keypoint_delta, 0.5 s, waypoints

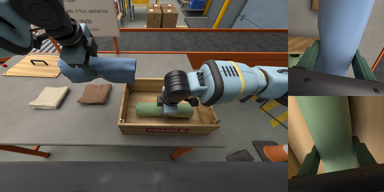R 98 431 246, 1 98 19, -1 19 -98, 56. L -182 236 317, 0 94 35, 1 -35 94, 56. Base. Head 0 53. Camera 480, 0 80 60, 100 0 0

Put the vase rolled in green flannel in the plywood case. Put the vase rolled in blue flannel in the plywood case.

R500501496500501493500499504 L500499500501503493500498503 B500500500
